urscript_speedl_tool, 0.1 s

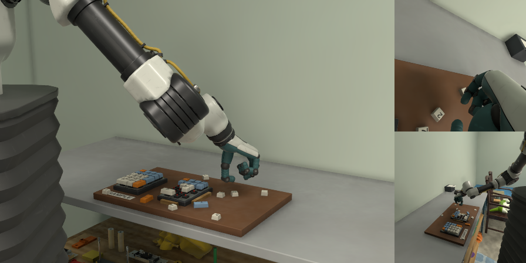R 106 424 1256, 0 100 -1, 88 0 47, 14, tips 18 26 107, 17 68 108, 6 43 74, -10 41 66, -21 39 60. Base. Camera 485, 0 22 97, 100 1 0

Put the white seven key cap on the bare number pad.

speedl(in_tool([0.069, -0.070, 0.040, -0.02, -0.02, -1.12]), a=5)
rq_move(217)
set_thumb([0.000, 0.000, 0.000])
set_index([0.000, 0.000, 0.000])
set_middle([0.000, 0.000, 0.000])
set_ring([0.000, 0.000, 0.000])
set_little([0.000, 0.000, 0.000])
set_base([0.000, 0.000, 0.00])
